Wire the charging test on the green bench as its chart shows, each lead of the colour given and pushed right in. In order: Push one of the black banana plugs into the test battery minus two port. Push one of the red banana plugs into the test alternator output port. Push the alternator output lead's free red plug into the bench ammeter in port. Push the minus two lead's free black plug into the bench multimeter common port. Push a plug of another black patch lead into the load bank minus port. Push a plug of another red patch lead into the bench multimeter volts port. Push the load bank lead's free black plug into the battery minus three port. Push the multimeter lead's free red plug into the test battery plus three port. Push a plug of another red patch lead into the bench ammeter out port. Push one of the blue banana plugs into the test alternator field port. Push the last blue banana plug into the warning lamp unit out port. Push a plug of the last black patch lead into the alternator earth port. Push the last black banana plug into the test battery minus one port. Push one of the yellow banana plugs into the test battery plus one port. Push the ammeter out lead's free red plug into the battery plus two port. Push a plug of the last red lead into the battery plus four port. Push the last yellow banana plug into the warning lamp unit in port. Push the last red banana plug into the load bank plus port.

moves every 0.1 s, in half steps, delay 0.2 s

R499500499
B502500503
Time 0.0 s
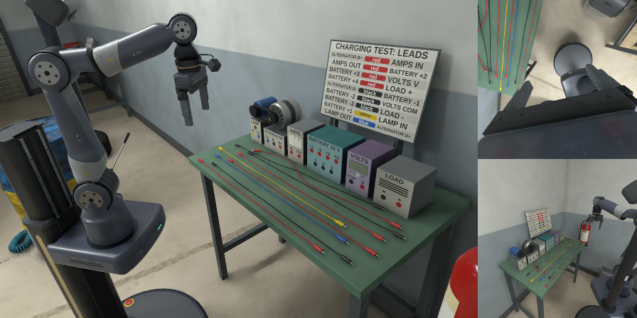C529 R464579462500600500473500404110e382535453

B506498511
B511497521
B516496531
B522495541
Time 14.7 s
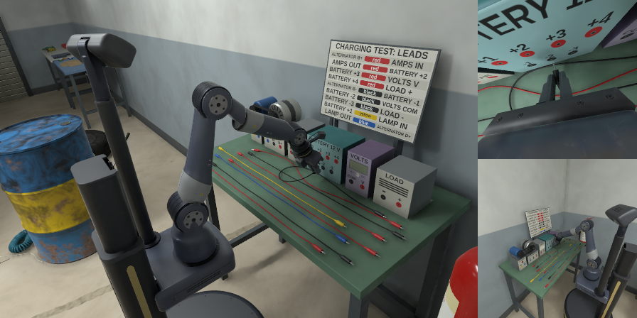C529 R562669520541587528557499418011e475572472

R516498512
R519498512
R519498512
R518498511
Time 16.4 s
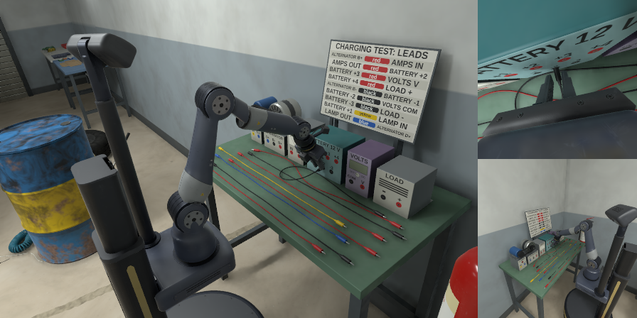C529 R564665522539588528558499419019e477572473

R442462546497464497500
R439474557497464497500
R440478559497462497500
R441484560499462496500
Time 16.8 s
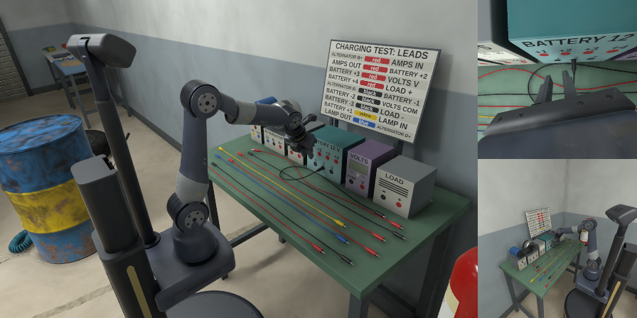C529 R552655528534587535577496436022e468569469

R443490562499464496500
R443494562499464496500
R442496565500462497500
R442498568500462497500
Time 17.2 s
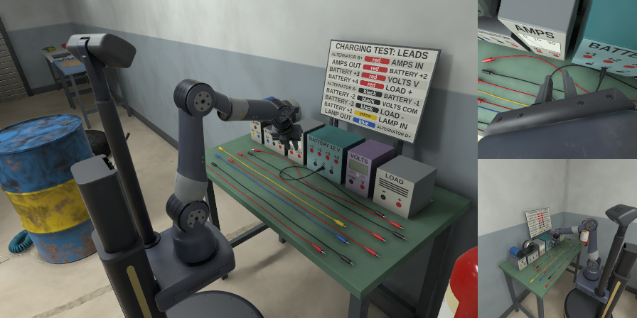C529 R539652542526587542591492460022e463568470

R444500566500464497500
R442500568502462496500
R442500565502462496500
R444500563502462496500
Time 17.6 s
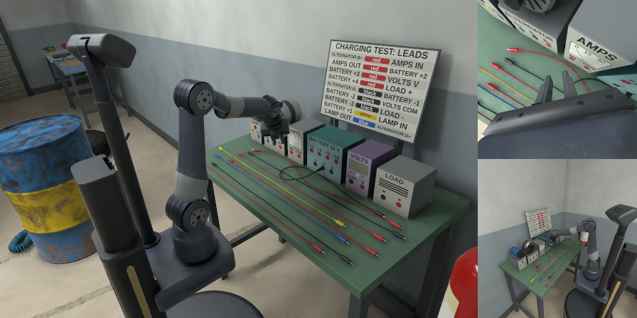C529 R527652557515587547599489488022e463568474

R444502566502462496500
R447510566502464496500
R449514567502464496500
R451520565502462496500
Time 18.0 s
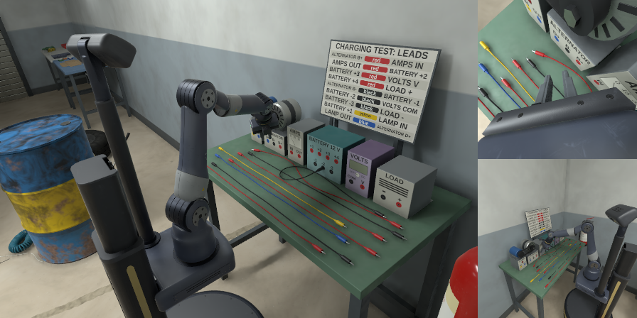C529 R514652571504586550598486516022e464570480

R455528561503462497500
R466540549503464497500
R478548533504468496500
R491542516503474497500
